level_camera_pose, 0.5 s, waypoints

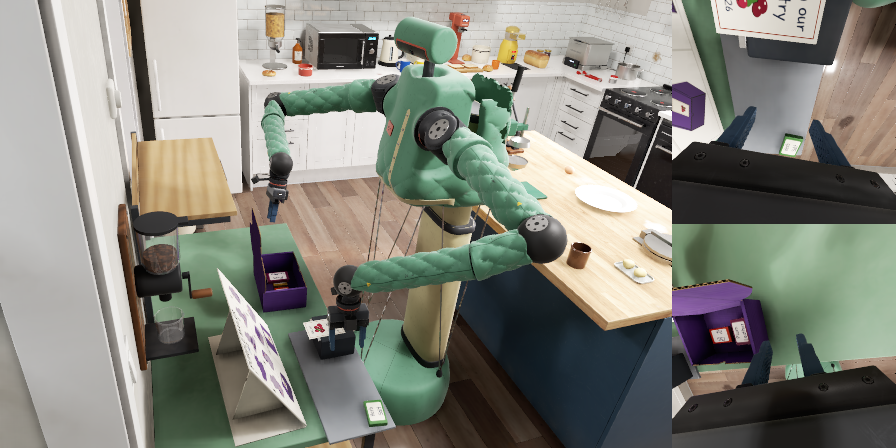R -180 1013 1742, -14 96 -26, -31 21 93, 35. L 101 1067 1134, 4 99 -12, 98 -2 18, 75. Base. Camera 1194, 3 51 86, 100 -6 0
R455753685486596474469521593035 L525767534504599488598498518075 B500500500

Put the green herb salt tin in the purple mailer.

L546768497500600500599500516071
